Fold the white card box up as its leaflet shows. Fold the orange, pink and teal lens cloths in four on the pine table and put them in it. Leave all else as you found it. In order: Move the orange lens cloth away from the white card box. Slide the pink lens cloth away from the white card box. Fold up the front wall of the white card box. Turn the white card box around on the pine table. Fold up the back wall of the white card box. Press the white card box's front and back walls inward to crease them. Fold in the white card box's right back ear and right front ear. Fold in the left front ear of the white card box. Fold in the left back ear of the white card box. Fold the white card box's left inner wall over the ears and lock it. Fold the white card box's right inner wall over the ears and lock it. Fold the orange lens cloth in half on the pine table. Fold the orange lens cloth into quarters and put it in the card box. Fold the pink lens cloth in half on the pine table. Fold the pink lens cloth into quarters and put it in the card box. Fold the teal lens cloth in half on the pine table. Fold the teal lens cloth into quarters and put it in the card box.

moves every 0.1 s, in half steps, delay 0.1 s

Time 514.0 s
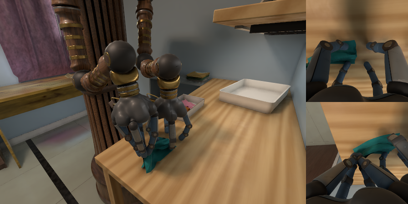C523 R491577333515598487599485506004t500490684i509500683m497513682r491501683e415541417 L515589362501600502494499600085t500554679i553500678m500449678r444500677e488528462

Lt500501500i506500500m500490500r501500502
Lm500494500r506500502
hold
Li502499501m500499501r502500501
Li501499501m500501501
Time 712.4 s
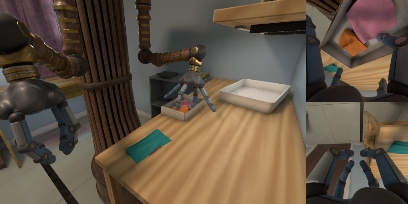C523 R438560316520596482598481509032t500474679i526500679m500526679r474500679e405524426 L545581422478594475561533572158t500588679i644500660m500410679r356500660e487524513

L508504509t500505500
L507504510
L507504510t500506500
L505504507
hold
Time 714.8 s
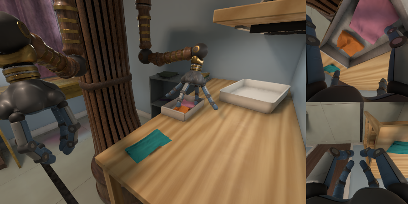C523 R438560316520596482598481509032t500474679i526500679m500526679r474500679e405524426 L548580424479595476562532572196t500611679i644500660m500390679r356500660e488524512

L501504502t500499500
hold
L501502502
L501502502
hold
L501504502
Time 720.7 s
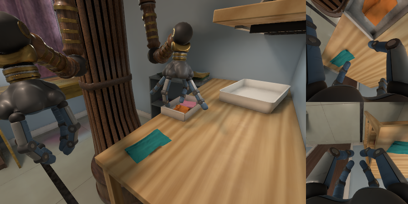C523 R438560316520596482598481509032t500474679i526500679m500526679r474500679e405524426 L522563390490599489570515570077t500554679i642500661m500458679r357500661e507521495

L470500465503502497500t500488500
L470504465503502497500t500498499m500506498
L470506465501502497500t500498500m500501500
L471508467502502499500t500498499m500502499
L471510469502502499500t500492499i502500498m500506498r499500499
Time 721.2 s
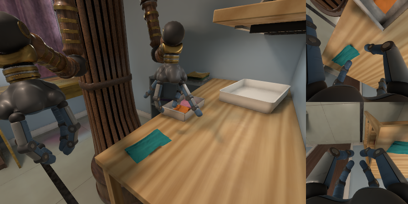C523 R438560316520596482598481509032t500474679i526500679m500526679r474500679e405524426 L514564380493599493571510569062t500544679i642500661m500462679r357500661e512518486

L472510466501502497500t500499500i503500497m500498500r497500497e520486465
L471512467501502497500t500500501m500501500
L472514471501502497500t500501501i505500496m500495501r495500496
L474514470501504497500m500497501
L475514472501504497500
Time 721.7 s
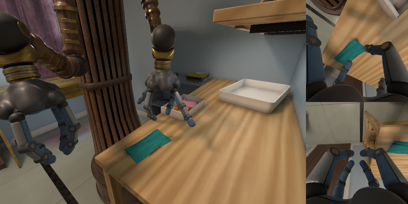C523 R438560316520596482598481509032t500474679i526500679m500526679r474500679e405524426 L506568371496600495573506568059t500540679i644500660m500462678r356500660e515514476

L476514474502502499500r499500499
L477514473502500499500
L478514475501502497500
L479512476501502497500
L480512478
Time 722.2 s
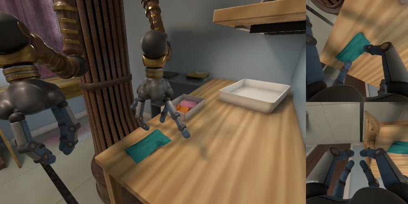C523 R438560316520596482598481509032t500474679i526500679m500526679r474500679e405524426 L499573363498600498574502567060t500540679i646500657m500460679r354500658e516510466

L481512480500502500500
L482512484501502497500
L487510484
L487508486
L492504492
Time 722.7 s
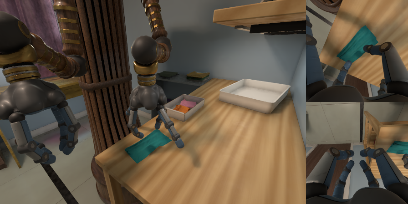C523 R438560316520596482598481509032t500474679i526500679m500526679r474500679e405524426 L495577357500600500575500566060t500540679i646500657m500460679r354500658e514506460

L498500501500502500500
L500498504
hold
L499500503
L499508503
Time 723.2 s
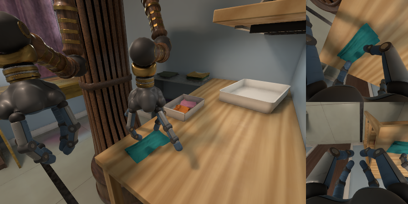C523 R438560316520596482598481509032t500474679i526500679m500526679r474500679e405524426 L494577356500600500575500566060t500540679i646500657m500460679r354500658e514506459

L500516504
L500524504
L500528504
L500528504
L502528506500498500500
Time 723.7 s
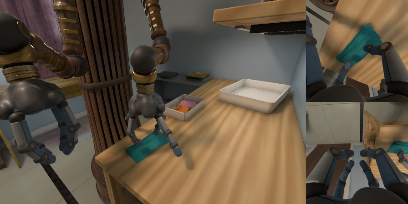C523 R438560316520596482598481509032t500474679i526500679m500526679r474500679e405524426 L494584357500600500575500566060t500540679i646500657m500460679r354500658e513506459

L502524504
L500518504
L499510503
hold
hold
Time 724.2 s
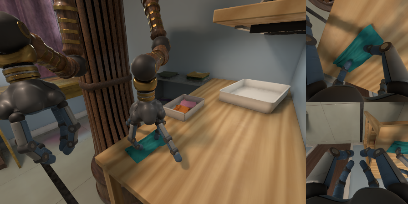C523 R438560316520596482598481509032t500474679i526500679m500526679r474500679e405524426 L494588357500600500575500566060t500540679i646500657m500460679r354500658e513506459

hold
L500500504
L499504503
L499506503
L501506502
hold
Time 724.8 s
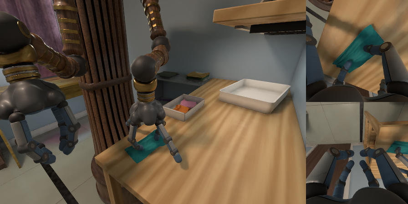C523 R438560316520596482598481509032t500474679i526500679m500526679r474500679e405524426 L494589357500600500575500566059t500540679i646500657m500461678r354500658e513506459

L499506503
hold
hold
L500506504
Lm499498501
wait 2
Lt500496500m500503501
hold
Lt500496500m500504500
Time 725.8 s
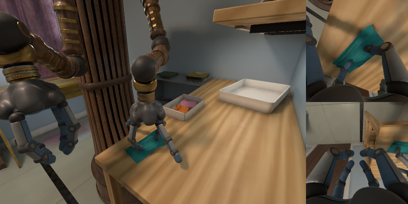C523 R438560316520596482598481509032t500474679i526500679m500526679r474500679e405524426 L494589357500600500575500566056t500538679i646500657m500462678r354500658e513506459

L500504504t500496500m500504500
Lt500496501m500504501
L500506504t500496501
Lt500496501m500504501
Lt500495500m500504500
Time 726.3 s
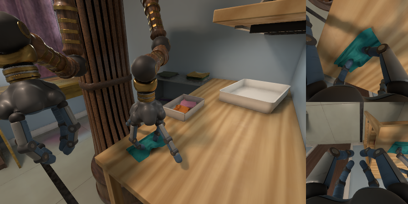C523 R438560316520596482598481509032t500474679i526500679m500526679r474500679e405524426 L494589357500600500575500566043t500531679i646500657m500468679r354500658e513506459

Lt500495500m500505500
L497504503t500495500m500504500
Lt500496501m500504501
L500504504t500496501m500504501
L500506504t500496500m500504500
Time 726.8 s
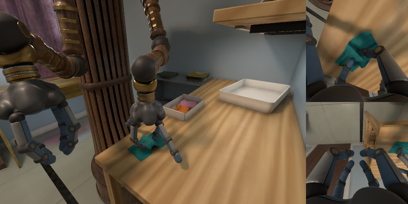C523 R438560316520596482598481509032t500474679i526500679m500526679r474500679e405524426 L494589357500600500575500566028t500523679i646500657m500475679r354500658e513506459

Lt500495500m500505500
Lt500495500m500504500
L499504503m500503501
Lt500496501m500503501
Lt500496501m500503501
